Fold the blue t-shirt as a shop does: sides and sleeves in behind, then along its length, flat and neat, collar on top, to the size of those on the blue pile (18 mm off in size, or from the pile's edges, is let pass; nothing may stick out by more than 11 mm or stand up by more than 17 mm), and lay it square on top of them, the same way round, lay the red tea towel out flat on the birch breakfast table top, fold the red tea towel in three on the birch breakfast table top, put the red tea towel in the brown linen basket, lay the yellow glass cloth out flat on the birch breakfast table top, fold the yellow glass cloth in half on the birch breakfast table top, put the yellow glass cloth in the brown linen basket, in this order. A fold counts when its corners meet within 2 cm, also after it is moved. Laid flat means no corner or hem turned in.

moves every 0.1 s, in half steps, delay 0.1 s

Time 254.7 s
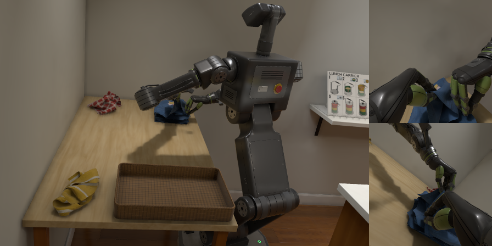C523 R529669696447585493416447488000t516537626i522550626m509551627r487547622l472549610e645616715 L514653699522579557513556418000t517460625i522448626m508451627r487453621l472451610e479619581

R481498497496502515500
R479498497498502514500
R479498495500502514500
R483500494500502512500
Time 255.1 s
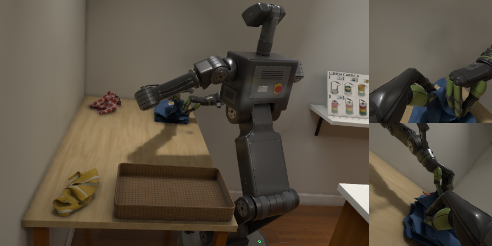C523 R525669696439579492422439490000t516537626i522550626m509551627r487547622l472549610e645624710 L514653699522579557513556418000t517460625i522448626m508451627r487453621l472451610e479619581

R488498498499502510500
R492498497499502506500
hold
hold
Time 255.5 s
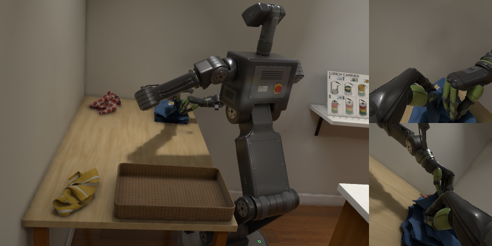C523 R521669696434575493426433491000t516537626i522550626m509551627r487547622l472549610e644629707 L514653699522579557513556418000t517460625i522448626m508451627r487453621l472451610e479619581

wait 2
R500500498
R496502499
R496502499
R498500498
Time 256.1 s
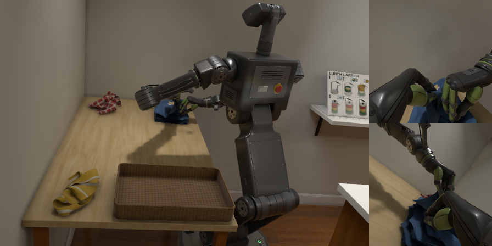C523 R520669696434575493426433491000t516537626i522550626m509551627r487547622l472549610e643630706 L514653699522579557513556418000t517460625i522448626m508451627r487453621l472451610e479619581

hold
R502498498500500502500
hold
R502498500
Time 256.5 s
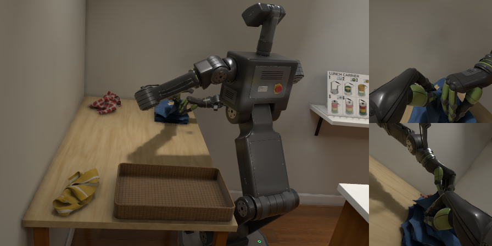C523 R520669695433574493426433491000t516537626i522550626m509551627r487547622l472549610e642630706 L514653699522579557513556418000t517460625i522448626m508451627r487453621l472451610e479619581

hold
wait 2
Rt503532485i498484493m496489494r500501500l500501500
Rt501517493i499497498m496499497r500507500l499505500
R502496500t500498498i500510500m497511498r499515500l499515500
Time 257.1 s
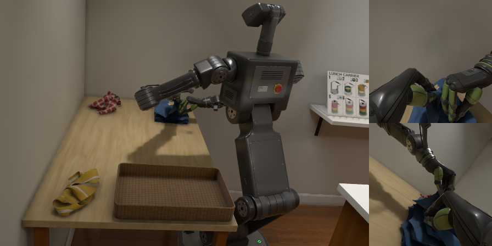C523 R520669695433574493426433491000t515537626i521550626m507551627r487547622l472550610e642630706 L514653699522579557513556418000t517460625i522448626m508451627r487453621l472451610e479619581

Rt501490499i502514499m500513499r500517500l499516500
Rt501487500m500513499l501513500
Ri500510500m500512500r501507500l501507500
Rt500496500i500504500m500510500
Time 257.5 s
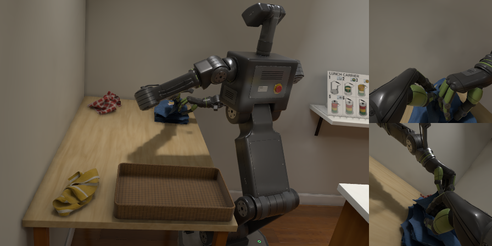C523 R520669696433574493426433491016t515531624i521562625m504561625r487564622l471565610e642630706 L514653699522579557513556418000t517460625i522448626m508451627r487453621l472451610e479618581

Rm500509500r500502500
R500494498
Ri500499500m500507501r500500499
R500492498t500502500m500503501r500496500l500497500
R500490498t500508499i500497500m500500501
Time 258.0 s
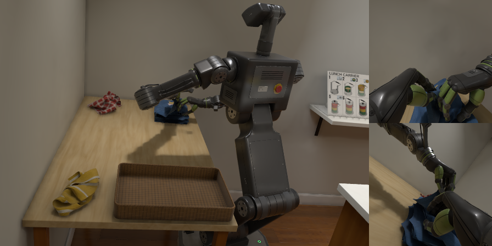C523 R520670696433574493426433492022t515529624i521566625m504567624r487567621l472568610e643630706 L513652699522579557513556418000t517460625i522448626m508450627r487453621l472451610e478618581

Rt501515496i500494498m500497500
R500490498t501514496i500493498r500498500l500498500
R500490498t501507498i500496499m500499500r500498500l500497500
Rt500498501i500500501m500502501r500498500
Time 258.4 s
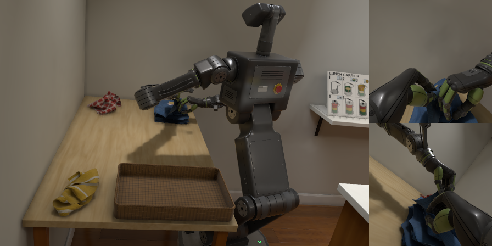C523 R520669695433574493426433492003t516543620i521560623m504561624r487563622l472565610e643630706 L513653699522579557513556418000t517460625i522448626m508451627r487453621l472451610e478618581

Rt499495502i500502501r500498500
Rt499494502m500503501r500498500l501498500
Rt499495502i500501501r500498500
Ri500501501
Rt500497501
Rr500499500l500499500
R504488497
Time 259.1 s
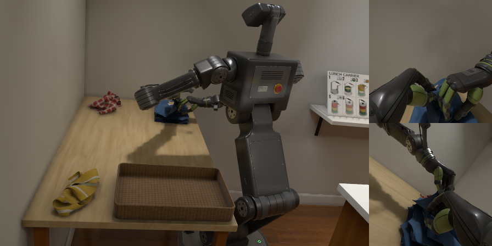C523 R520669695433574493426433492011t515535623i521562625m504560624r487559622l473561610e643630706 L513653699522579557513556418000t517460625i522448626m508451627r487453621l472451610e478618581

R510476497r500499500
R524470498m500503501
R541472502
R555482504
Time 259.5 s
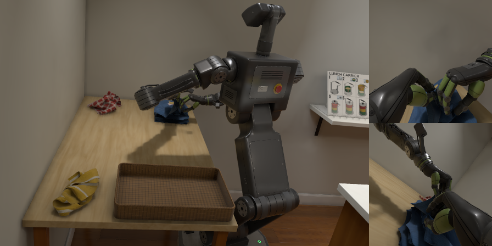C523 R522665695433574493427432491013t515534624i521562625m504562624r487558622l473560610e645629707 L514653699522579557513556418000t517460625i522448626m508451627r487453621l472451610e479618581

R559490505
R561496505t500493501i500503500m500503500r500508500l500507500
R561498505500500498500
R560502507499500496500i500503500r500507500l500507500
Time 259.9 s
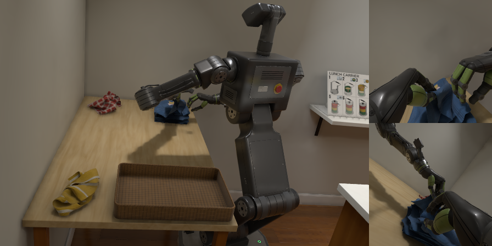C523 R535662696433574493426433491018t515532624i521563625m504564625r487561622l473563610e657626708 L514653699522579557513556418000t517460625i522448626m508451627r487453621l472451610e479619581

R558504510499498494500t500498500
R554504508501498494500
R548506507501500494500
R539506504501500494500
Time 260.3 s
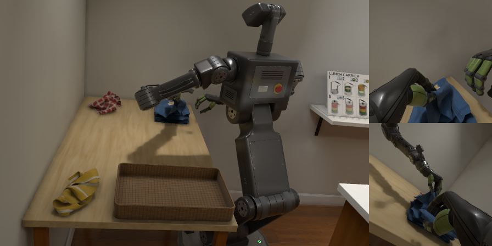C523 R547664698436577493424436491023t515528624i521566625m504566625r487566622l473568610e667621709 L514653699522579557513556418000t517460625i522448626m508451627r487453621l472451610e479619581

R529504504
R517502504500500498500
R506500501500500498500
R502498500
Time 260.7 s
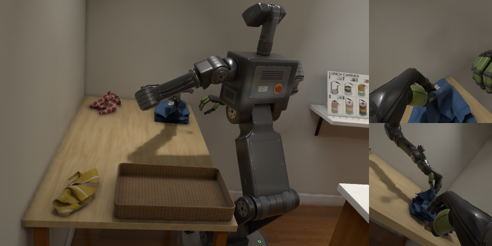C523 R552665699438578493422438491023t515528624i521566625m504566625r487566622l473568610e671618709 L514653699522579557513556418000t517460625i522448626m508451627r487453621l472451610e479619581

hold
hold
L508498497500498502500
L516498496499496506500
L522500497500496512500
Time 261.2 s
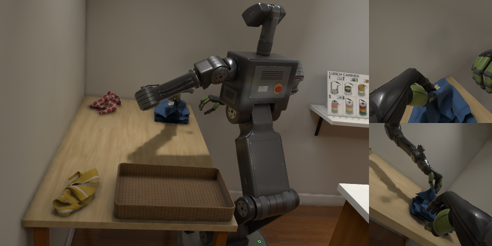C523 R552665699439579493422438491023t515528624i521566625m504566625r487566622l473568610e671617710 L514653699522579557513556418000t517460625i522448626m508451627r487453621l472451610e479619581

L526502498502496514500
L528504496502494514500e511524508
L526504496500494514500e512524510
L526504496500494516500e516526510
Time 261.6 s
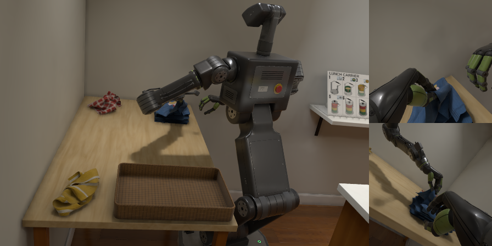C523 R552665699439579493422438491023t515528624i521566625m504566625r487566622l473568610e671618710 L519654698512581558511557419000t517460625i522448626m508451627r487453621l472451610e481623582

L526504496502494516500
L523506495502494514500
L519508495502494514500
L519508495502494516500
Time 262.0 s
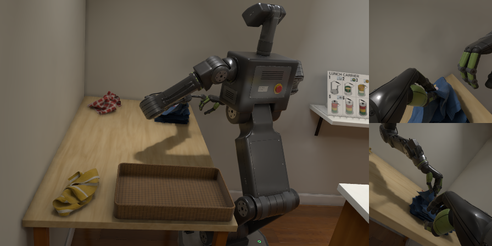C523 R552665699439579493422438491023t515528624i521566625m504566625r487566622l473568610e671617710 L523655698500581559508559420000t517460625i522448626m508451627r487453621l472451610e485629583

L519508495502494516500
L523512495500496514500
L527520494500496512500
L525524492
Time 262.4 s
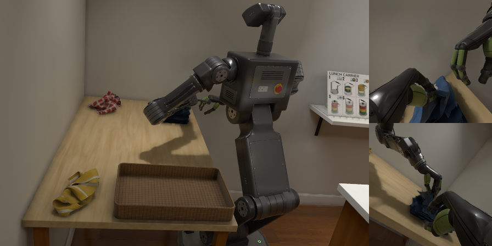C523 R552665699439579493422438491023t515528624i521566625m504566625r487566622l473568610e671617710 L527658697489579560505560420000t517460625i522448626m508451627r487453621l472451610e490635584

L519524491
L513518494
L510514497
L506506497
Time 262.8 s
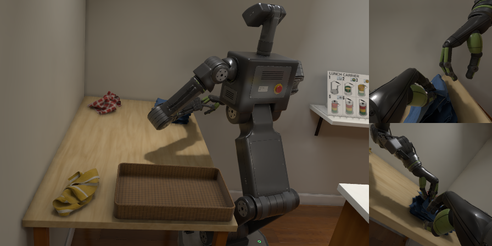C523 R552665699439579493422438491023t515528624i521566625m504566625r487566622l473568610e671617710 L531663696486579560504561421000t517460625i522448626m508451627r487453621l472451610e495640584

hold
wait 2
L500498498
L498498498
hold
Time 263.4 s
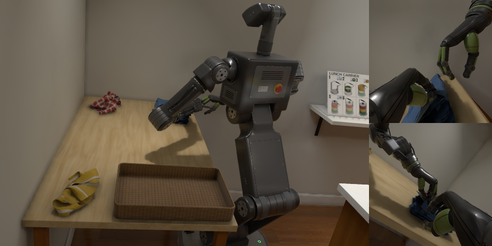C523 R552665699439579493422438491023t515528624i521566625m504566625r487566622l473568610e671617710 L531664695486579560504561421000t517460625i522448626m508451627r487453621l472451610e495640583

hold
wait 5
L498500498
L494502499
L488502498
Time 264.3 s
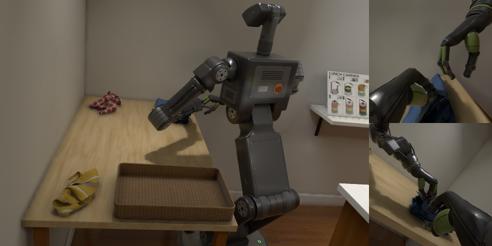C523 R552665699439579493422438491023t515528624i521566625m504566625r487566622l473568610e671617710 L531664695486579560504561421000t517460625i522448626m508451627r487453621l472451610e495640583

L483502496
L481500497
L482498499
L482498499502500498500e485486496
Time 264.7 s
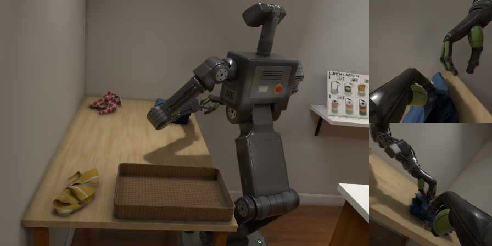C523 R552665699439579493422438491023t515528624i521566625m504566625r487566622l473568610e671617710 L527665695486579560504561421000t517460625i522448626m508451627r487453621l472451610e493638582

L483498496
L483498496501502496500
L481496497501502494500
R502498498 L481498497501502494500
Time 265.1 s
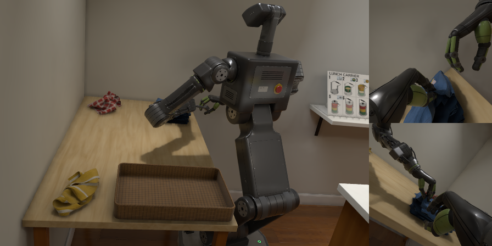C523 R552665699439579493422438491023t515528624i521566625m504566625r487566622l473568610e671618710 L523665695488579560505561421000t517460625i522448626m508451627r487453621l472451610e491636581

L484498498501502494500
L488498498499502496500
L490498497499502496500
L492496497
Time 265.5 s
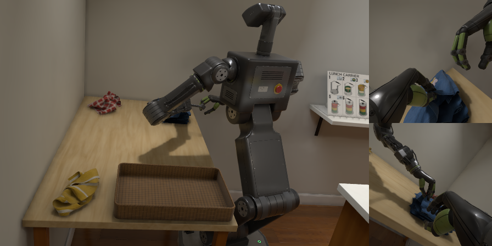C523 R552665699439579493422438491023t515528624i521566625m504566625r487566622l473568610e671618710 L520665695492579561506561421000t517460625i522448626m508451627r487453621l472451610e489633579

L496498499502502498500
L500498498
L502498498500500500500
hold
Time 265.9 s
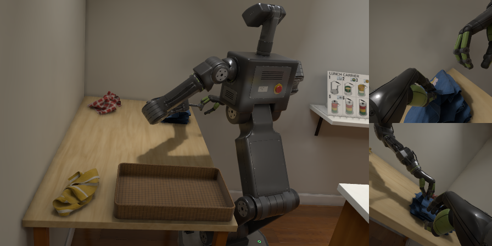C523 R552665699439579493422438491023t515528624i521566625m504566625r487566622l473568610e671618710 L519665695495579561506561421000t517460625i522448626m508451627r487453621l472451610e488632578

hold
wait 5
R496498499500500502500 L502498500500500498500
R488498498499500506500 L500496500499502494500
R479500495499500508500 L498496498499504492500
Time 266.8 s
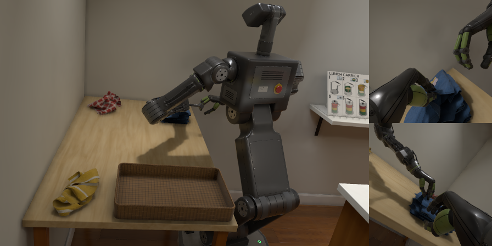C523 R552665699438578493422438491023t515528624i521566625m504566625r487566622l473568610e671618710 L519665695495579561507561421000t517460625i522448626m508451627r487453621l472451610e488632578

R473500494499500510500 L496494499501504490500
R471500492499500510500 L498494500500502488500
R471500494499500508500 L498494498498502488500
R471500494499500506500 L498494498498504488500
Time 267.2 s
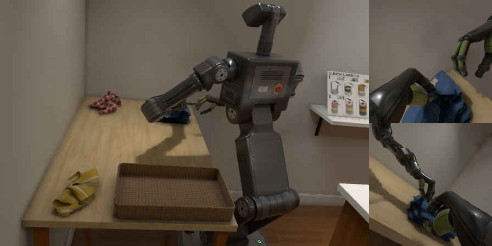C523 R546665698433574492426433491023t515528624i521566625m504566625r487566622l473568610e667623708 L518664695502580561510560421000t517460625i522448626m508451627r487453621l472451610e487630578

R471500494 L496494501500504488500
R471500494500500502500 L496494501500504488500
R471500496 L498494500498504488500
R473502496 L498494500499502490500
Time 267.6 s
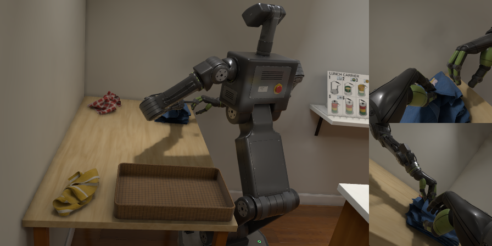C523 R540666698431572492428431492023t515528624i521566625m504566625r487566622l473568610e662627707 L518663695510579560512559420000t517460625i522448626m508451627r487453621l472451610e485627577

R477500495 L500496498499502492500
R486500498 L500496498499502494500
R492500497 L500496500501502496500
R498500498
